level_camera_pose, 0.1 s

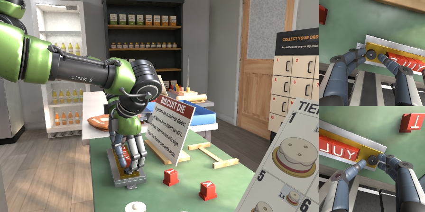R -88 280 575, 0 100 0, 70 0 -72, 25, tips 0 -22 146, 12 21 147, -12 21 146. L -139 280 743, 0 100 0, 45 0 -89, 26, tips 0 22 146, 12 -21 147, -12 -21 146. Base. Camera 328, 0 21 98, 100 2 0
R478570394500600500570500428025t500500500i500500500m500500500 L465570436500600500545500411026t500500500i500500500m500500500 B500500500

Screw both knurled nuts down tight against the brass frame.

R478570394499600500570501428026 L465571436500600500545500411026
